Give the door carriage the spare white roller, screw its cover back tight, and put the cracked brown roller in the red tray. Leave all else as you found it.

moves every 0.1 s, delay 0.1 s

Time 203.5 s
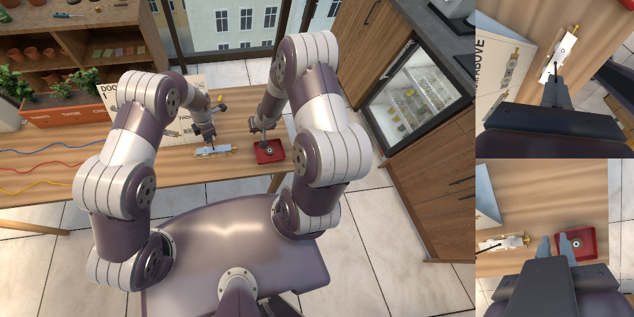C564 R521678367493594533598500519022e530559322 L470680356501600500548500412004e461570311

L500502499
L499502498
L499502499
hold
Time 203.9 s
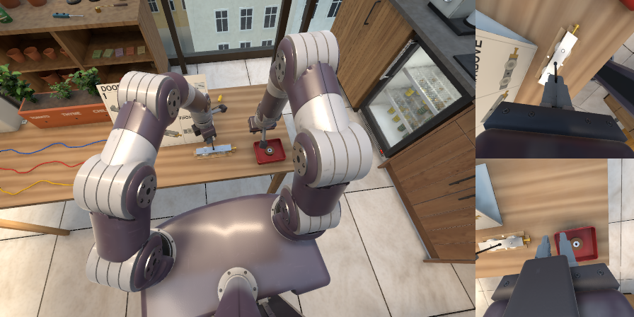C564 R521678367493594533598500519022e530559322 L470681356501600500548500412004e461571311

hold
hold
L499499499501505500500
L499499500501511500500
L499499500500514500500
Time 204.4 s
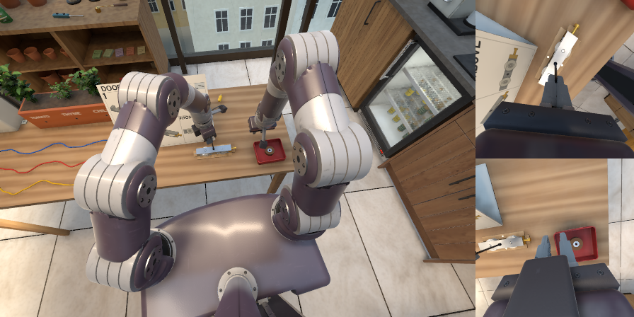C564 R521678367493594533598500519022e530559322 L470682356501600501546500411004e461571312

L499500500500514500500
L499500500500514500500
L499500500500515500500
L499500501500515500500
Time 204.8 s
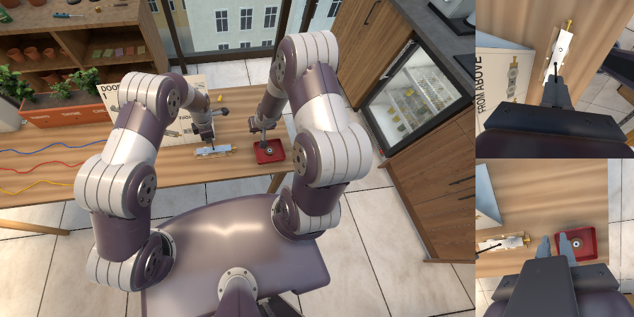C564 R521678367493594533598500519022e530559322 L470682357501600500527500404004e461571312

L499500501500515500500
L499500500501512500500
L500500499500508500500
L500500499500506500500
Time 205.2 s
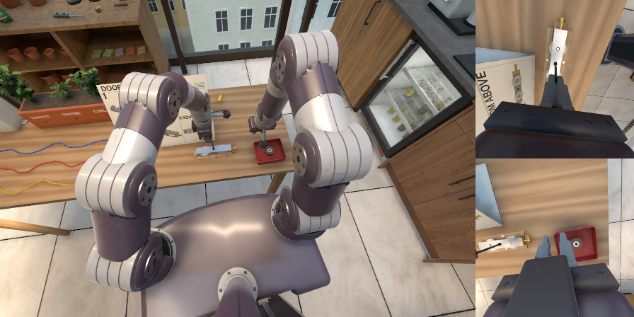C564 R521678367493594533598500519022e530559322 L470682358501600500509500400004e461572312

L500500499500506500500
L499500499500506500500
L499500499500506500500
L499500499500506499500
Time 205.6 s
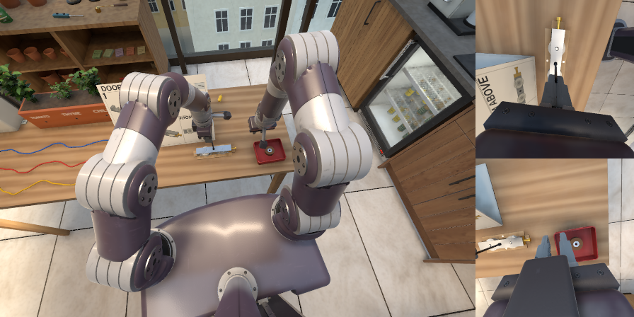C564 R521678367493594533598500519022e530559322 L470682358501600500502500400004e461572312

L499500499500506500500
L500500499500506500500
L500500499500507500500
L499500499500507500500
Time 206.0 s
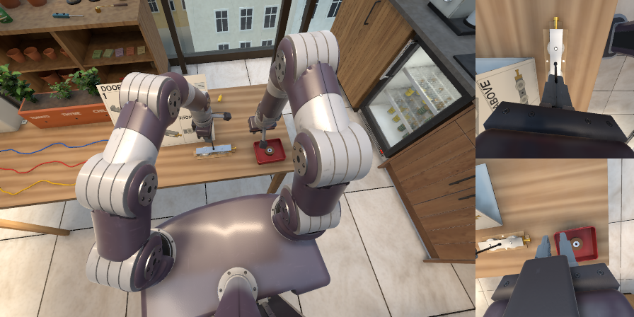C564 R521678367493594533598500519022e530559322 L470682358501600500495500400004e461572312

L499500499500506499500
L499500499500506499500
L500500499500506500500
L500500499500507500500
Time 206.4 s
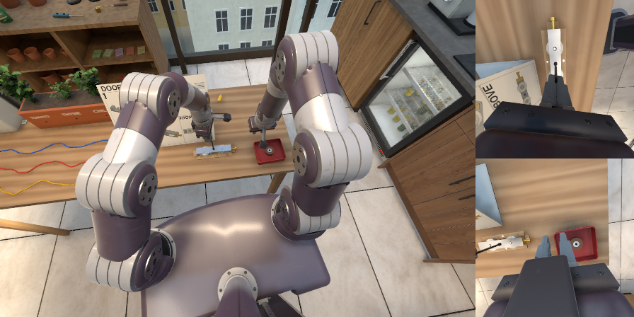C564 R521678367493594533598500519022e530559322 L470682358501600500488500401004e461572312

L500500499500507500500
L499500499500506500500
L499499499500499500500
L499499499500497500500
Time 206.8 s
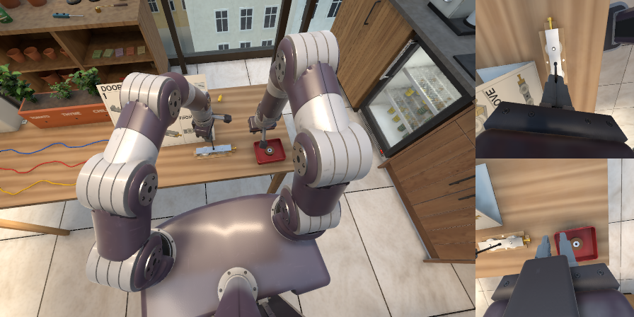C564 R521678367493594533598500519022e530559322 L470682358501600500482500402004e461572312

hold
hold
hold
R508498501499505501540 L500499498500497500500
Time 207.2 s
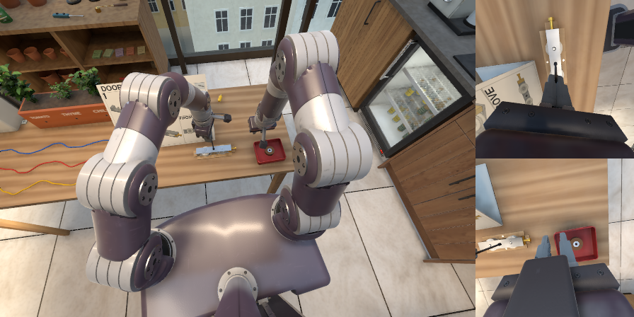C564 R521678367493594533598500519022e530559322 L470682358501600500484500401004e461572312

R518498503498510501540 L499498498500494500500
R528496504497517502540 L500493498500495500500
R534495504495523504518 L500486498
R533493502491528505500 L500477498501503501500
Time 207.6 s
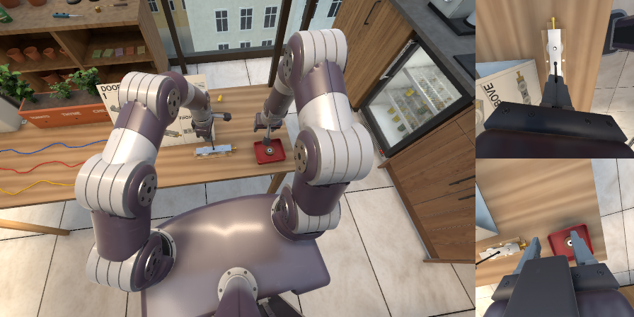C564 R529677369497595531600503501070e533558322 L470680358501600500490500400004e461572312

R527491499488532506500 L501472498503509503500
R517490495486534505500 L503479498506525507500
R506489493485532506500 L506490497508540510500
R494489490484529509500 L507495497509548512500
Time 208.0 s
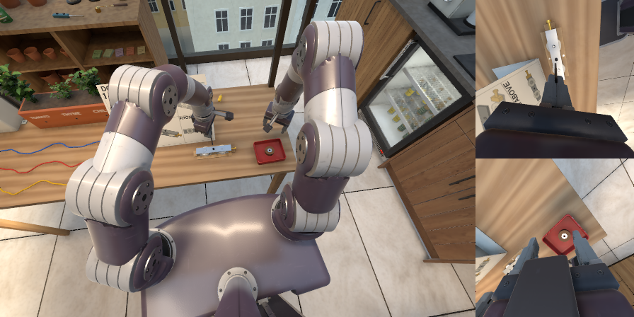C564 R538673369499599514589507456070e539556325 L471671358495600506466504406004e462565307

R484490489485526513500 L509496497509550511500
R476491488486522517500 L511496496507551509500
R470491488487519520500 L512497495506551506500
R464490487488516522500 L512496495505551505500
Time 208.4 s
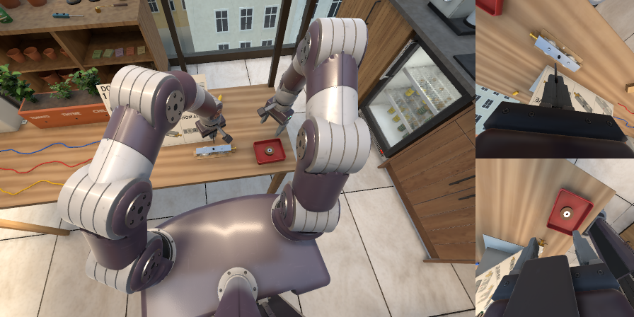C564 R532670365482598495566509426070e541556327 L475670357492597523411504454004e466561302

R460490486489513522500 L513496495506552506500
R459492487491507519500 L513496495508552507500
R461494488494502514500 L513496495509552508500
R469496489496499510500 L513497494511551509500
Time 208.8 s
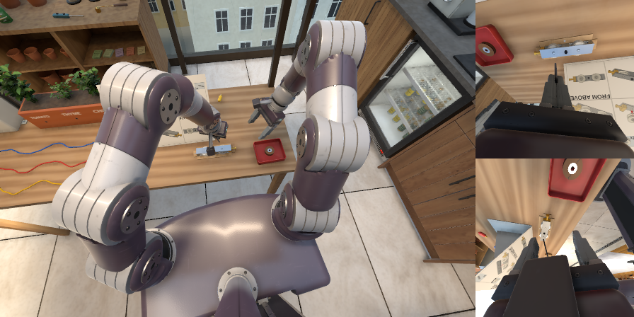C564 R516666360456588486551512415070e542558328 L481669355505594534404495528004e466557299

R477497492497499507500 L513497494512551510500
R487498495 L514496494514550511500
L514496493516549512500
R499499498 L514495493518548513500
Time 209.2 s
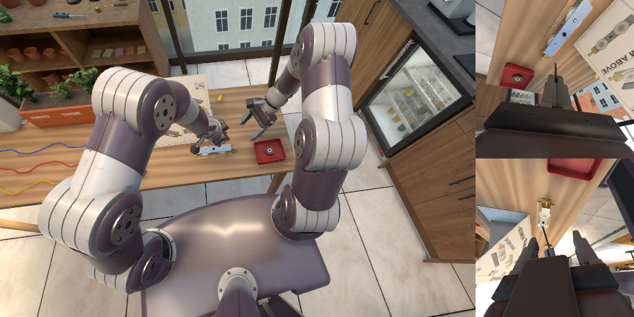C564 R509666357449584482550512414070e539559329 L487668354519589542449473581004e465557296

L513495493520547514500
L513495494520547515500
L513496493520546515500
L514496492518546515500
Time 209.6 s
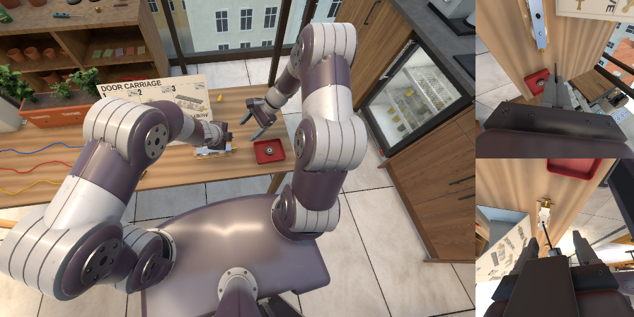C564 R509665357449584482550512415070e539559329 L494666352534581548526443578004e461562286

L514497492516545514500
L511497493512537511500
L508498494509527507500
L504498496505515504500
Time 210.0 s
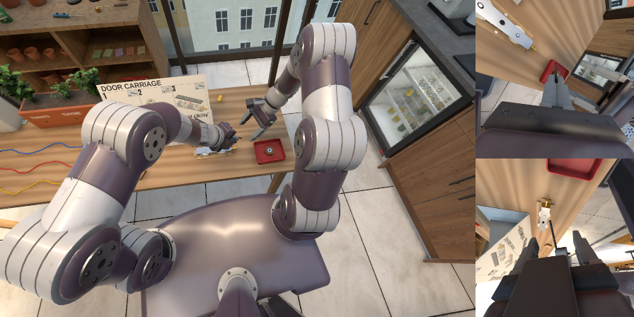C564 R509666357449584482550512415070e539559329 L498665349544579542567440544004e461563286

hold
hold
hold
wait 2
R499499499
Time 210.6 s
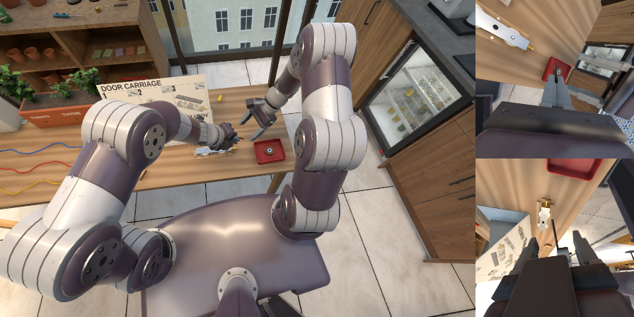C564 R509665357449584482550512415070e539559329 L499665349546579540572440536004e461562287

R498499499
hold
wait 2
R494508496500500501460
R488518495500499501460
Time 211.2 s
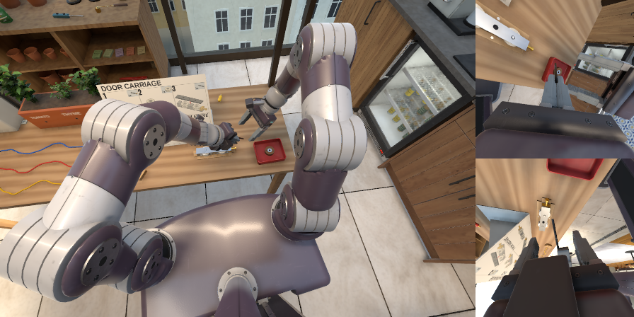C564 R508666357449584482550513415070e538560330 L499665349546579540571440536004e461562287

R486521495500499500460
R488518496500500500483
R492510496
R497503497
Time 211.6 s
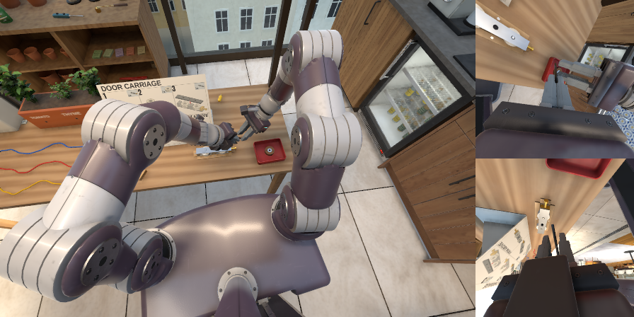C564 R504673356449584481551512415019e536565332 L499665349546579540571440536004e461562287

hold
hold
hold
hold
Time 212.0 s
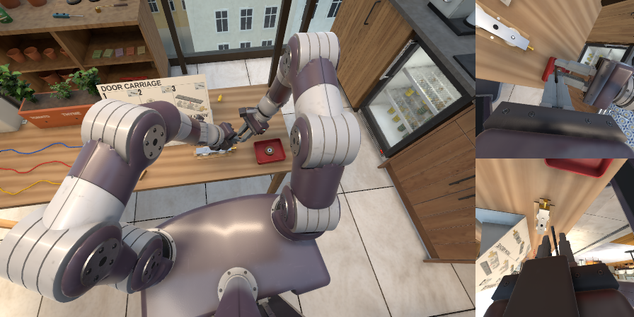C564 R503674355448584482551513415019e535565333 L499665349546579540571440536004e461562287

R499499499500500500480
hold
hold
hold
hold
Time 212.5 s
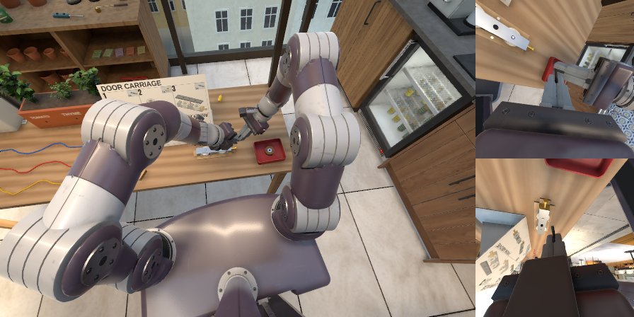C564 R503674355448584481551513415004e535565333 L499665349546579540571440536004e461562287

hold
L499499499501500500520
hold
hold
hold
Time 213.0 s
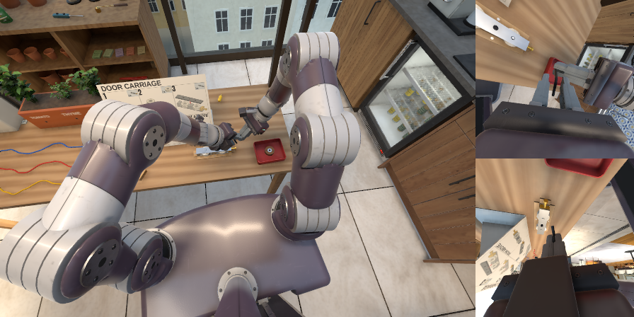C564 R503674355448584481551512415004e535565333 L499665349546579541571440536024e461563287

L497495496
L493488493
L488480489
L483474485
L477476487501497499500
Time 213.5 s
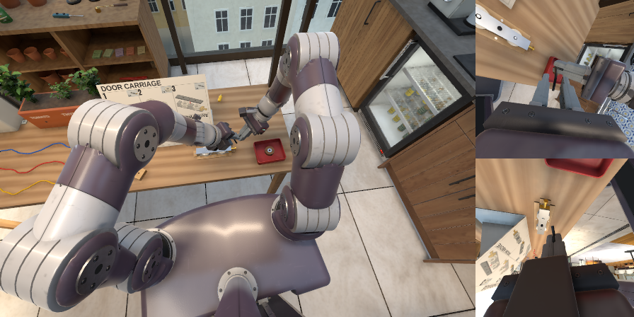C564 R503674355448584481551512415004e535565332 L497661346546579541571440536024e459559283

L472487492502492498500e488489485
R504502504502498498500 L467498497503488501500e490496490
R510507514506494495500 L462503499502487506500e493496492
R518513525510489491500e500503503 L458506498498487512500e496492498
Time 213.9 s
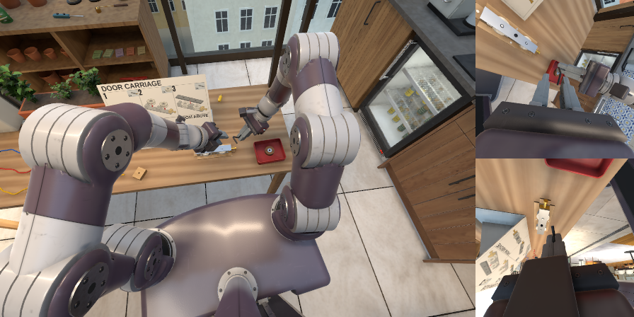C564 R503675356449584482552513415004e536566333 L486655343543577548567438540024e454553277

R525517535514485487500 L454507496492487518500
R530520541517483485500 L454507494489488520500
R531521544518482485500 L456506494489488517500
R532520545518481484500 L460505495491488511500
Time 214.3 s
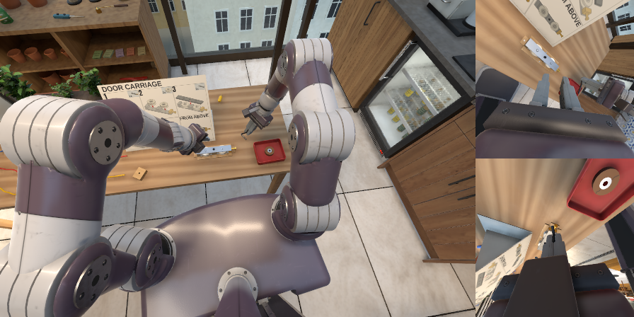C564 R513683370466593489570517431004e536571337 L468658342517587546570457557024e453549278

R532520545518481483500 L463504495493487506500
R531519545519481484500 L466504495495488502500
R530519545519482484500 L469503496496488500500
R530518545518482484500 L474503497497490500500
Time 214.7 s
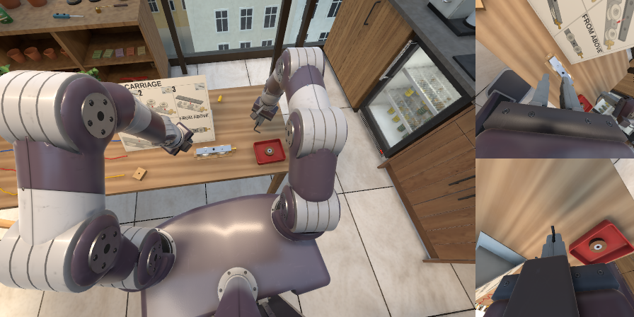C564 R527693391489599509591514461004e536582343 L451660339501593537561470573024e449545285

R528516543518483485500 L480502497497492500500
R523515535515485487500 L487501497498495500500
R516513524511490491500 L494500498
R509513513506495495500 L498500498500499500500
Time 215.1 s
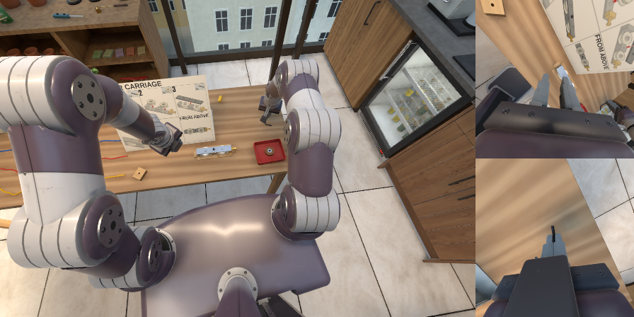C564 R537700407502596530599502485004e538592346 L444661339498594534553472580024e446545287

R504515505503498498500
R501513500
hold
R499500499
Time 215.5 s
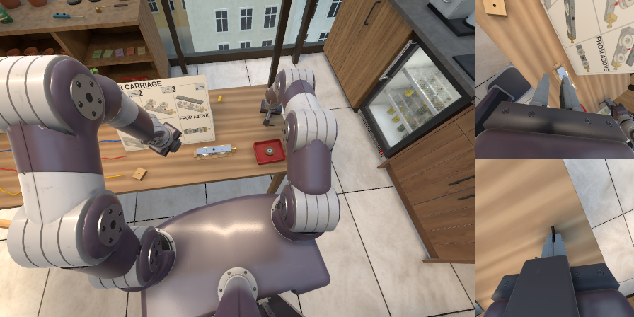C564 R539706410504594533599500488004e538597347 L443661339498594534553472580024e446545287

hold
hold
R500500499 L500499499
R500501499
R500502499
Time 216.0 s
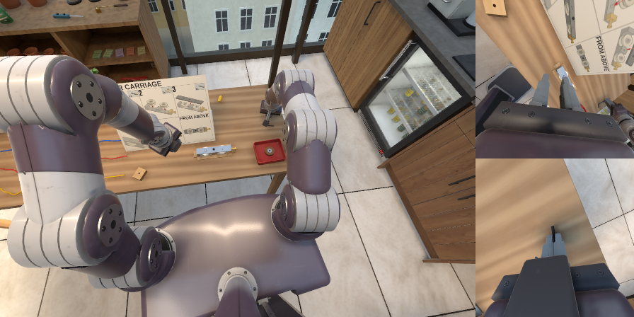C564 R539706410504594533599500488004e538598347 L444661339498594534553473580024e447545287

R500502499
R499503499
R499502499
R500502498
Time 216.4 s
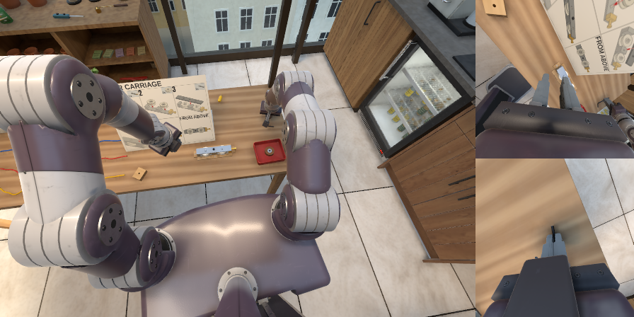C564 R539708410504594533599500488004e538599347 L444661339498594534553473580024e446545287

R500499499
hold
hold
hold
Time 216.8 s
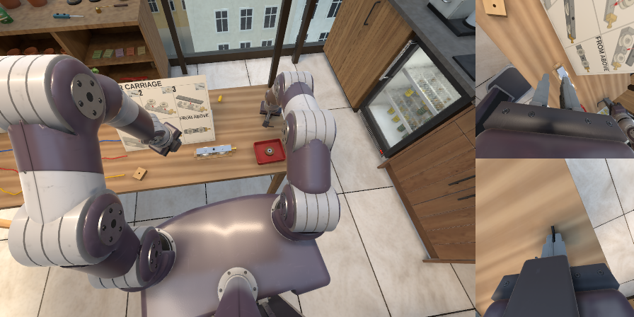C564 R539708410504594533599500488004e538599347 L444661339498594534553473580024e447545288

hold
hold
R500499498500500500540
R500499498500500500540
R500499499500500500534
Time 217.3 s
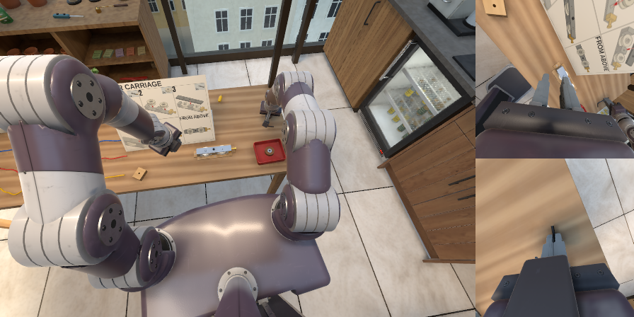C564 R539708410504594533599500488016e538599347 L444661339498594534553473580024e447545288

R500499499
hold
hold
R500495499
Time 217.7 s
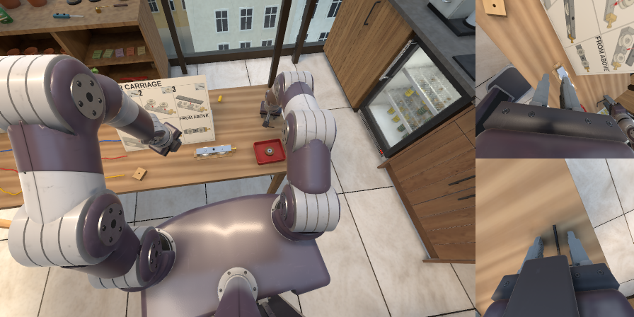C564 R539708410504594533599500488050e538599347 L444661339498594534553473580024e446545287

R500484499
R499471498
R499460496
R499454493
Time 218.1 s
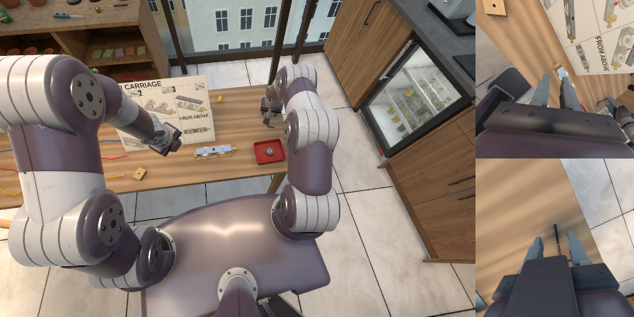C564 R539700409504594533599500488050e538593346 L444661339498594534553473580024e446545287

R499451492
R498455492
R498464493
R499476495
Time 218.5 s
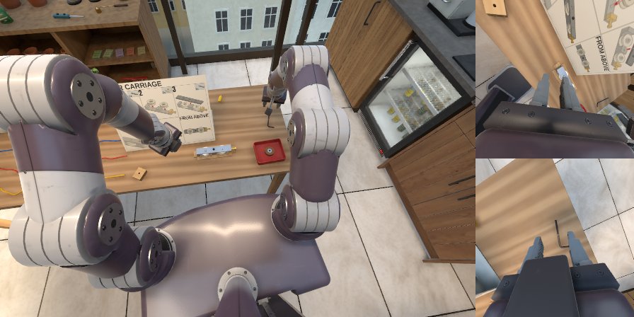C564 R538681407504594534599501488050e538577341 L444661339498594534553473580024e446545288

R500488497
hold
hold
hold
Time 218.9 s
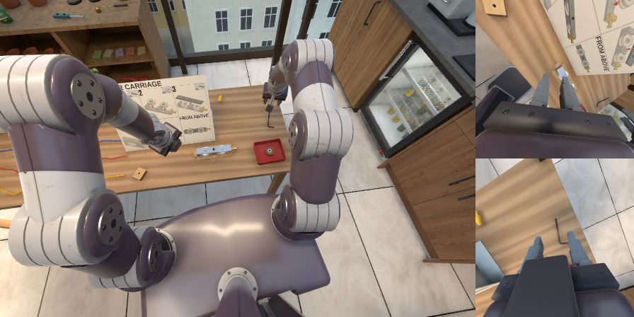C564 R538677406504594533599500488050e538572339 L444661339498594534553473580024e446545288

hold
hold
hold
hold
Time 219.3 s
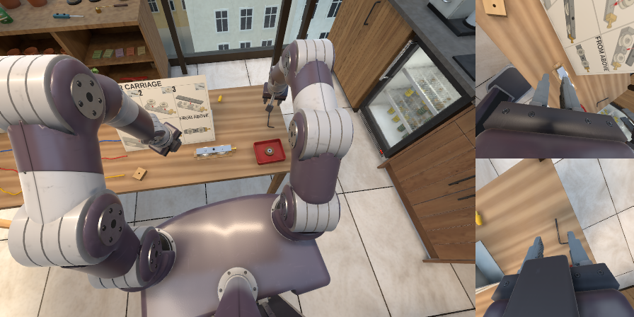C564 R538677406504594533599500488050e538572339 L444661339498594534553473580024e447545288

hold
hold
hold
hold
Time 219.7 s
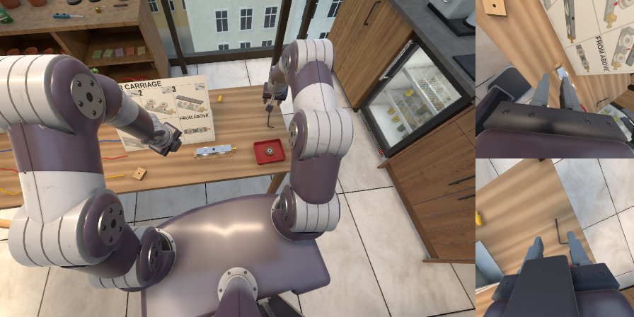C564 R538677406504594533599500488050e538572339 L444661339498594534553473580024e446545288

done
